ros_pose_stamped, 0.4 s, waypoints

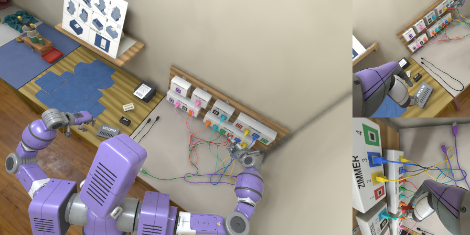R 526 -539 233, 85 51 -11, 0 -21 -98, 3, tips 16 33 125, 17 56 126, 7 45 62, -10 44 56. L 459 220 264, 0 -1 -100, -82 57 -1, 15, tips 15 -25 124, 15 -68 125, 6 -43 75, -10 -40 67. Base. Camera 9 -191 1251, 51 -3 -86, 12 -99 10
right_pose: {position: {x: 0.5260, y: -0.5386, z: 0.2333}, orientation: {x: -0.679, y: 0.307, z: -0.379, w: 0.549}}
right_gripper: {position: 0.0030}
right_thumb: {thumb_x: 0.0162, thumb_y: 0.0327, thumb_z: 0.1248}
right_index: {index_x: 0.0171, index_y: 0.0562, index_z: 0.1264}
right_middle: {middle_x: 0.0065, middle_y: 0.0451, middle_z: 0.0623}
right_ring: {ring_x: -0.0102, ring_y: 0.0437, ring_z: 0.0557}
left_pose: {position: {x: 0.4588, y: 0.2196, z: 0.2639}, orientation: {x: 0.462, y: -0.887, z: 0.003, w: 0.001}}
left_gripper: {position: 0.0154}
left_thumb: {thumb_x: 0.0150, thumb_y: -0.0253, thumb_z: 0.1244}
left_index: {index_x: 0.0151, index_y: -0.0680, index_z: 0.1253}
left_middle: {middle_x: 0.0062, middle_y: -0.0433, middle_z: 0.0745}
left_ring: {ring_x: -0.0100, ring_y: -0.0401, ring_z: 0.0665}
base: {forward: 0.0000, left: 0.0000, turn_left: 0.000}

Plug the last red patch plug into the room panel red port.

right_pose: {position: {x: 0.5260, y: -0.5387, z: 0.2335}, orientation: {x: -0.679, y: 0.307, z: -0.379, w: 0.549}}
right_gripper: {position: 0.0000}
right_thumb: {thumb_x: 0.0186, thumb_y: 0.0483, thumb_z: 0.1206}
right_index: {index_x: 0.0187, index_y: 0.0416, index_z: 0.1212}
right_middle: {middle_x: 0.0065, middle_y: 0.0450, middle_z: 0.0630}
right_ring: {ring_x: -0.0102, ring_y: 0.0438, ring_z: 0.0557}
left_gripper: {position: 0.0157}
left_thumb: {thumb_x: 0.0152, thumb_y: -0.0246, thumb_z: 0.1247}
left_index: {index_x: 0.0156, index_y: -0.0683, index_z: 0.1258}
left_middle: {middle_x: 0.0061, middle_y: -0.0431, middle_z: 0.0745}
left_ring: {ring_x: -0.0100, ring_y: -0.0400, ring_z: 0.0666}
base: {forward: 0.0219, left: -0.0127, turn_left: 0.000}
